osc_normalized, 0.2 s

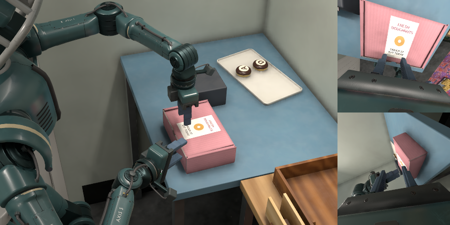R 456 -99 947, 78 58 -21, -25 -2 -97, 44. L 513 47 933, 2 1 -100, 6 -100 0, 38. Base. Camera 202 -1006 1877, 19 74 -65, 97 -25 -1

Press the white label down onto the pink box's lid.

[0.000, 0.000, 0.000, 0.000, 0.000, 0.000, 0.20, 0.063, 0.206, 0.191, -0.001, -0.004, 0.001, 0.00, 0.000, 0.000, 0.000]
